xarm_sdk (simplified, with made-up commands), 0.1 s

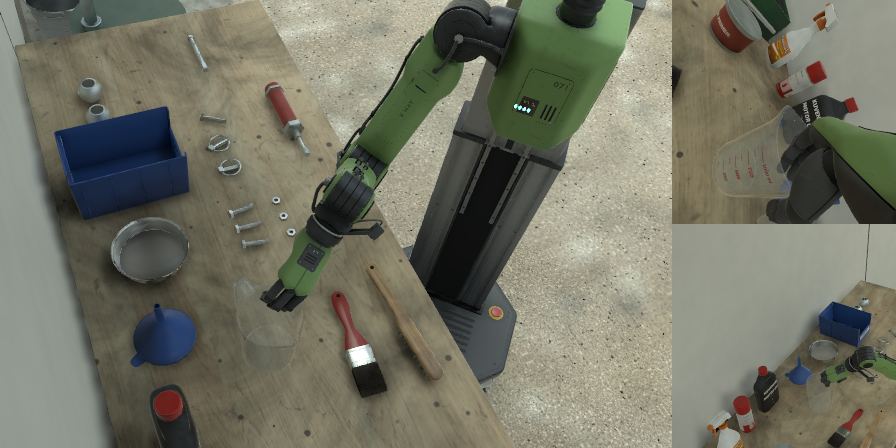R 536 -307 134, 3 -42 -91, 100 7 0, 32, tips 15 23 124, 21 70 125, 4 70 125, -12 70 122. Camera 1081 -104 1173, -56 -13 -81, -36 93 10
arm.set_servo_cartesian([536.3, -306.9, 133.8, 179.7, 24.9, 93.7])
arm.set_gripper_position(279)
arm.move_thumb(15.1, 23.3, 124.4)
arm.move_index(21.0, 70.1, 125.2)
arm.move_middle(4.1, 69.6, 125.5)
arm.move_ring(-12.4, 69.8, 121.8)

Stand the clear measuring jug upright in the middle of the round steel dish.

arm.set_servo_cartesian([535.9, -306.2, 123.9, 179.8, 24.9, 94.1])
arm.set_gripper_position(163)
arm.move_thumb(15.6, 31.2, 122.9)
arm.move_index(21.0, 65.9, 124.7)
arm.move_middle(4.1, 66.9, 125.0)
arm.move_ring(-12.4, 69.7, 121.8)
